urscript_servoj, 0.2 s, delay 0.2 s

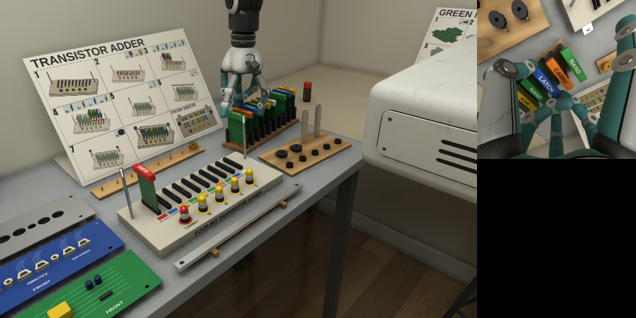R joints 12 54 83 7 45 -23, 658 -101 100, -2 9 -100, 99 12 -1, 38, tips 0 -60 148, 111 -36 130, 6 8 142, -7 8 143, 16 5 117. Torso joints 783. Base. Camera 29 490 441, 64 -58 -50, -69 -72 -4
servoj([0.2036, 0.9492, 1.4493, 0.1190, 0.7771, -0.4064])
rq_move(194)
set_thumb([0.000, -0.060, 0.148])
set_index([0.111, -0.036, 0.130])
set_middle([0.006, 0.008, 0.142])
set_ring([-0.007, 0.008, 0.143])
set_little([0.016, 0.005, 0.117])
set_torso([0.783])
set_base([0.000, 0.000, 0.0000])

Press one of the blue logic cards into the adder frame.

servoj([0.2049, 0.8012, 1.4982, 0.1102, 0.8726, -0.3939])
rq_move(218)
set_thumb([0.000, -0.036, 0.144])
set_index([0.112, -0.036, 0.129])
set_middle([-0.004, -0.006, 0.130])
set_ring([0.004, -0.006, 0.131])
set_little([0.016, 0.005, 0.116])
